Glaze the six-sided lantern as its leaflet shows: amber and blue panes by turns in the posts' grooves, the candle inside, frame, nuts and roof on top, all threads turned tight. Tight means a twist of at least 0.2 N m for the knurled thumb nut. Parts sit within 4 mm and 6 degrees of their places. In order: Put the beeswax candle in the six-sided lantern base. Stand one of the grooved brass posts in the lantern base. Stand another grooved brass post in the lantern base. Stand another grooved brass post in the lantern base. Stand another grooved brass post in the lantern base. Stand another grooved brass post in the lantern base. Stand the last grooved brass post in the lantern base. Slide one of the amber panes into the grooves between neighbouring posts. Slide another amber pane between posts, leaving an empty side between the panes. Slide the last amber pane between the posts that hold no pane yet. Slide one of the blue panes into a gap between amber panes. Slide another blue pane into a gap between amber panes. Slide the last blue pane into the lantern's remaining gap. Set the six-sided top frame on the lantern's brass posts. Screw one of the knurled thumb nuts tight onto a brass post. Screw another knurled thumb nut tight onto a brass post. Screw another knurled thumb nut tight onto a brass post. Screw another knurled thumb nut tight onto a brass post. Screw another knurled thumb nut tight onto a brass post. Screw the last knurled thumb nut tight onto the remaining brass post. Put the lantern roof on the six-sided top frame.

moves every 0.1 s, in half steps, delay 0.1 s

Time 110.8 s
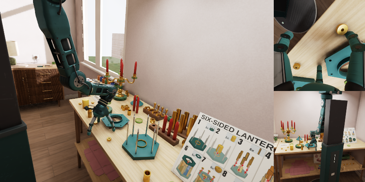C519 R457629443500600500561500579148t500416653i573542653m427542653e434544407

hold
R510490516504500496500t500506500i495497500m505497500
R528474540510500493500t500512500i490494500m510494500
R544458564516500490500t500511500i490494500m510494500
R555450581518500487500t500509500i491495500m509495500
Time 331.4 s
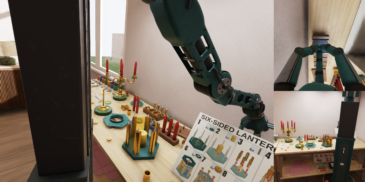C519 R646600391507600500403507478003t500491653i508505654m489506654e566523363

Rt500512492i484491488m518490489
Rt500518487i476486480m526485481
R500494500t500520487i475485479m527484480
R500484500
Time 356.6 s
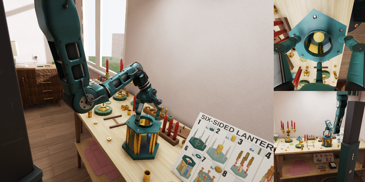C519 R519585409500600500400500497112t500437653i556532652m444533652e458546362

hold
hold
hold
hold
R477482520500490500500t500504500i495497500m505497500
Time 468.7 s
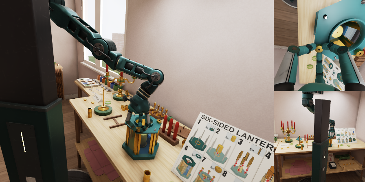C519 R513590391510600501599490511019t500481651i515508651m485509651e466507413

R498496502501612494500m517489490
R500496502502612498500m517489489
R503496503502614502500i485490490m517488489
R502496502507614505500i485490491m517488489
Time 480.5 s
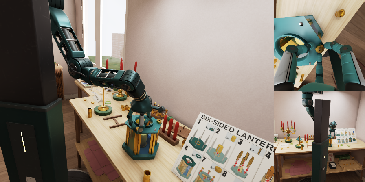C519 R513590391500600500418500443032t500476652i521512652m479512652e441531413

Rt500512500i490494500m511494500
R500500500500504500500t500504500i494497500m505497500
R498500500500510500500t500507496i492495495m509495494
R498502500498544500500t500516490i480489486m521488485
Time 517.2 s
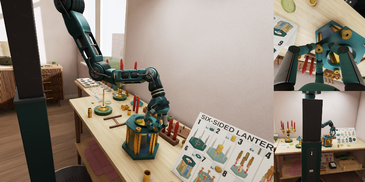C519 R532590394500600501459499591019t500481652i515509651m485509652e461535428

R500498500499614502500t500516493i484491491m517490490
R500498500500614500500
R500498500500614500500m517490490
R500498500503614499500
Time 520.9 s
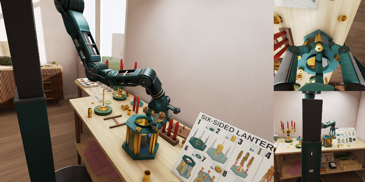C519 R532588393500600499409499459024t500479652i518510651m483510652e459534419

R500498500502388501500i502501501
R499500502502388501500t500499501i502501501m498501501
R499500502502386501500i502501501m498501501
R499498502499388502500t500499500
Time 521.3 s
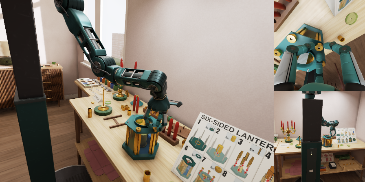C519 R532588393500600499468499405030t500476653i520511652m480512652e470524411

R501498503495388502500
R501498503491388500500
R499496502490388497500
R497496501493388496500
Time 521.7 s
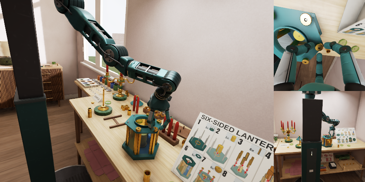C519 R532588393504600495548493413031t500476652i520512652m479512653e482511410

R499498502495388497500
R499498502498390499500
R500500500500388500500
R500502500499388502500
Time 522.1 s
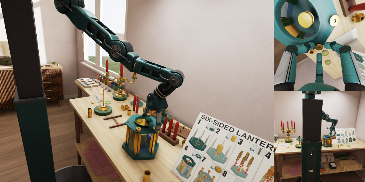C519 R532587393509600499597491476031t500476652i520512652m479512653e486508414

R502508501497388505500
R502512501495388509500
R504510502494388511500
R501508503494414508500
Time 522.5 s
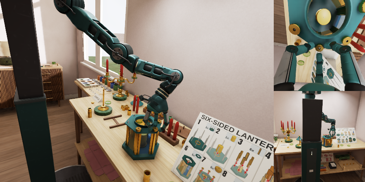C519 R532589393502600502583497555031t500476652i520512652m479512653e485513421

R500504500496458503500
R500502500
hold
hold
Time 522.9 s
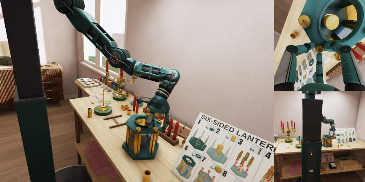C519 R532590393501600501571499570031t500476652i520512652m479512653e482517423

R500500500500500500500
Rt500503500i498499500m503498500
Rt500505500i496498500m505497500
R502500501500502500500t500505500
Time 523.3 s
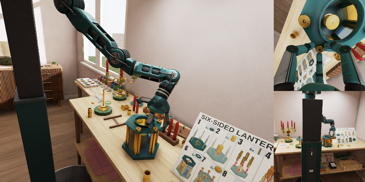C519 R532590393501600501571499570027t500478652i519511652m481511653e482517423

Rt500502500i498499500m502499499
R500500500501510498500t500503499i495497498m506497497
R499500502503546495500t500507496i490494494m511494494
R499498502504584493500t500508496i490494494m511493494
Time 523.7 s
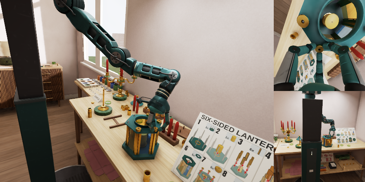C519 R532590394503600502581497559020t500481652i516509652m484509652e484514422

R498498499505604491500t500509496i489494494m513492493
R498496499503610490500t500510496i488493494m514491492
R499496502500612491500t500511495i486492492m516490491
R501496503500612496500t500512494i484491491m518489490
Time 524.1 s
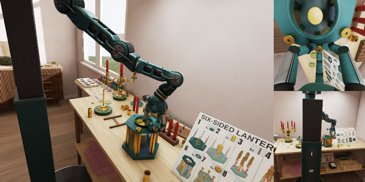C519 R532590394510600498598490484019t500482651i515509651m484509652e486509415

R500496500503612499500t500513494i483490490m519489489
R502496501506612501500t500512494
R503496499507612504500
R501498498509610505500
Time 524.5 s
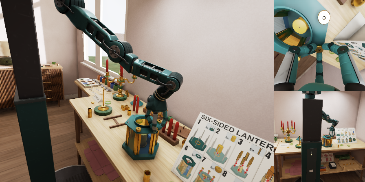C519 R532590394504600494554493416019t500483651i515509651m484509652e483509410

R501498498510612503500
R501498498509612500500
R499498497507612499500
R498498499504612497500
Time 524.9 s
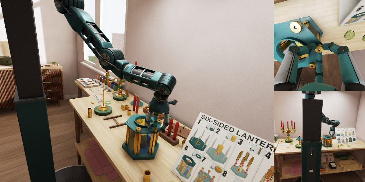C519 R532590393499600499475499403019t500482651i515509651m484509652e472521410

R498498499501612498500
R499498502501612498500
R499498502499612497500
R497498501498612499500
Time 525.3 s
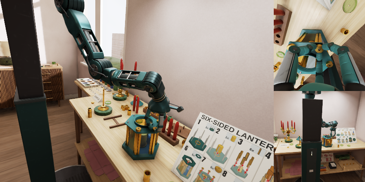C519 R532590393500600500412500452019t500482651i515509651m485509652e460533418

R499498502500612500500
R502498501498604499500t500514493m516490490
R503498499499566497500m514491491
R503498499499526497500
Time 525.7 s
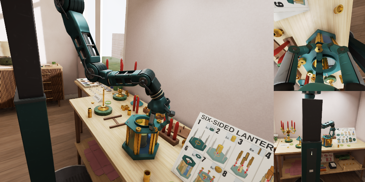C519 R532590393500600500402500518019t500481651i514508651m485509652e455537424

Ri485491491m517489490
hold
R503498504t500510495i489493493m514491492
Rt500503499i496497498m505497498
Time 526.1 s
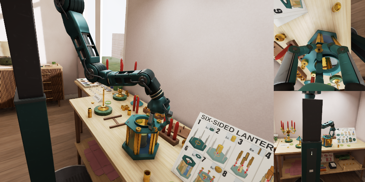C519 R532590393501600500402501520019t500482651i515509651m484509652e455538425

R502498501502492501500t500499500i499500500m499500500
R499496502501458503500t500498500i500500499m499501500
R499494502499422502500t500497500i500500499m499501500
R499492502500402500500t500497500i501501500m498501500
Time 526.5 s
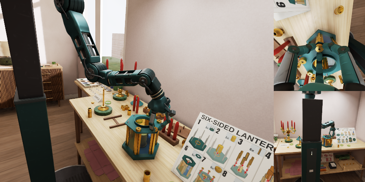C519 R532589394500600499400500491023t500479651i517510651m483510652e456536422

R500492500502398501500i501501500m498501500
R499496497502398501500t500499500
R501500498502398501500i502501500m498501500
R501504498502398501500t500499500i502501500
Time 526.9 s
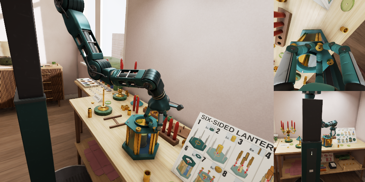C519 R532588394500600499434499425027t500478651i518510651m481511652e464530415

R500508500502400501500t500499501i503501501
R500508500500406500500t500499501
R502508501500412500500t500499501
R500504500502436501500m499500500
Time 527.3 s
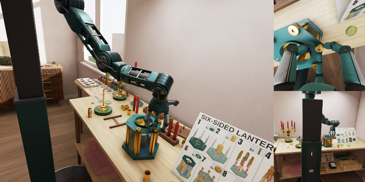C519 R532590393500600499497499400030t500476652i520512652m480512652e476516408

R499500502502470501500
hold
hold
Rt500501500
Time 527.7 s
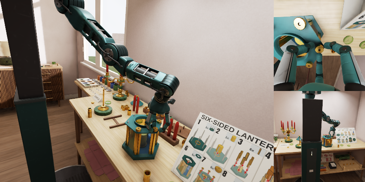C519 R532590394500600500511500401031t500476653i520512652m479512652e480512407

R500500500t500507500i495497500m505497500
R500500500500502500500t500512500i490494500m510494500
R500500500500504500500t500511500i490494500m510494500
R500500500500510500500t500502499i499499499m501500499
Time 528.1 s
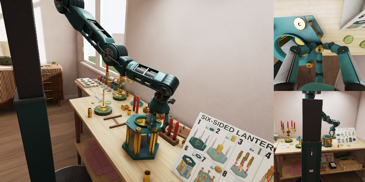C519 R532590394500600500509500400020t500483654i516509654m483510654e479512407

R501502498498540499500t500510494i487493492m512493492
R499504497498576499500t500519488i477487484m523487484
R498500499500596500500t500525485i470483478m529483479
R499500497501600498500t500526485i470483478
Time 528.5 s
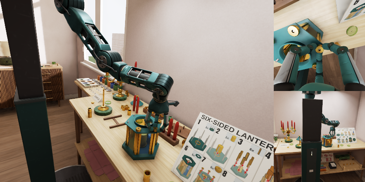C519 R532590394499600500464500407018t500483653i515509652m485509651e470524411

R501500498501602498500m528484480
R499498502500596500500t500526484m529483479
R497498501498562499500t500524485
R496498500498526499500
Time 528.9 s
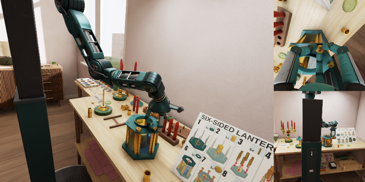C519 R533590394500600500417500444017t500485651i516509652m484509652e461532417

hold
R496498498500502500500
hold
hold
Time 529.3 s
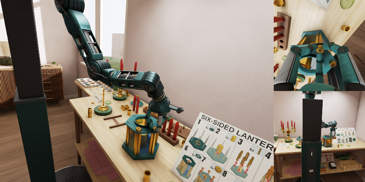C519 R533590394500600500416500446017t500485651i516509652m484509652e461533417

Rt500517491i476486485m524487485
Rt500506497i491495496m509495496
Rt500499500i501500500m499500500
Rt500499500
Rt500499500i501500500m498501500
Rt500499499i501501499m498501500
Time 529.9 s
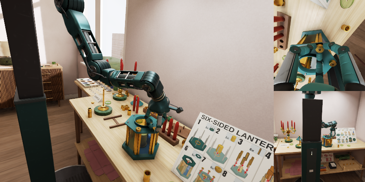C519 R532590394500600500415500447022t500482653i518510653m483510652e460533417

Rt500495499i504502499m495503500
Rt500492499i505503500
R499500502t500493500i504502500m496502500
R499500502t500497501m497502501
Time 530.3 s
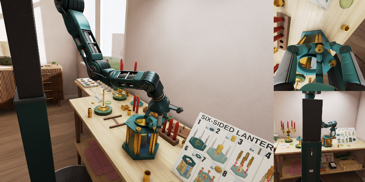C519 R532590393500600500415500447032t500475652i522513652m480512652e460533417

Rm497502501
Rm496502501
hold
Rm496503502
Rm495503502
R499496502t500502500i498499500m499501501
R498474504t500503499i497498499m502499499
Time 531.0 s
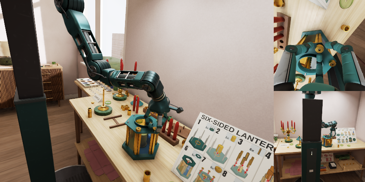C519 R532590393500600500415500447034t500474653i523513652m479512652e460533417

R496450512500496500500t500508497i491495497m508495497
R490450549497474501500t500512495i486492494m515492493
R481464592495452502500
R471482618495436502500t500494503i506503503m493504503
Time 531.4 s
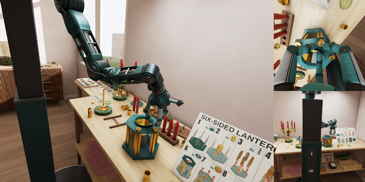C519 R531581400500600499423499437012t500484649i512507648m489507648e459535422

R464494626495430502500
R458506625493428501500
R454514620494428499500
R451520617495426497500
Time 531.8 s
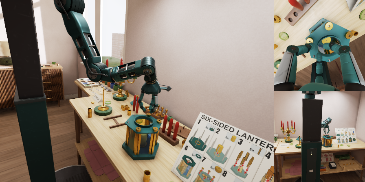C519 R523580426502600493463494407029t500477653i520511652m480512652e453540433

R450526611495426497500
R448534610496428495500
R447540608496428495500
R447542603496428495500
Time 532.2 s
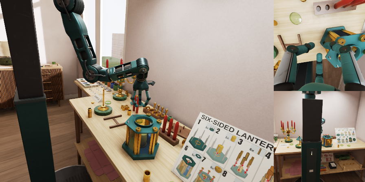C519 R512586450510599491515490402031t500476653i520512652m479512652e444543441

R447542599497428494500
R448542593497428494500
R450540589498428492500
R455536585498428492500
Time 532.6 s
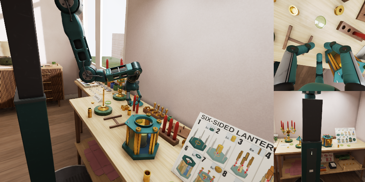C519 R501595471519598495563484424031t500476653i520512652m479512652e437545446

R456532583498428492500
R459528580498430490500
R461526577498430490500
R465520574497428489500
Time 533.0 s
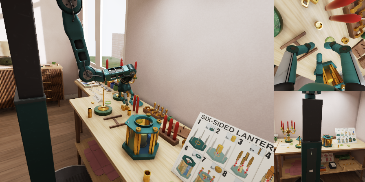C519 R492602489526596504591477466031t500476653i520512652m479512652e435545450

R469516572498428487500
R467512571498430487500
R466510568497430489500
R462506566497430489500
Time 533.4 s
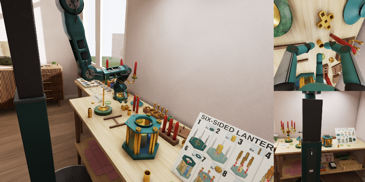C519 R485606504529594517593468517031t500476653i520512652m479512652e435544455

R462504563496430486500
R457502559496428486500
R453500554495428488500
R449498550492430489500
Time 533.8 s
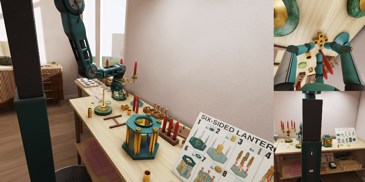C519 R476606518526592528568461562031t500476653i520512652m479512652e433544460

R444500545491430491500
R441500539491430491500
R437502532489430492500
R434502526487430491500
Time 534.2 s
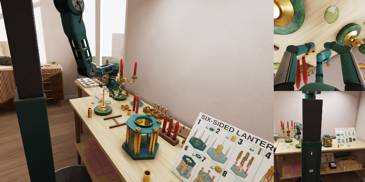C519 R464606527517593534524463590031t500476653i520512652m479512652e430543464

R432502521486430492500
R433502519485430494500
R435502515483430493500
R436502513482430491500
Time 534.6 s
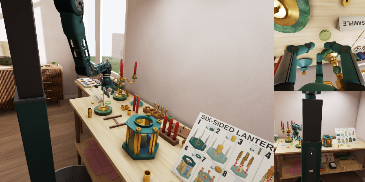C519 R449607531505596529474473593031t500476653i520512652m479512652e425543468

R438502514482430491500
R438504514481430492500
R438506514482432495500
R437514512483432493500
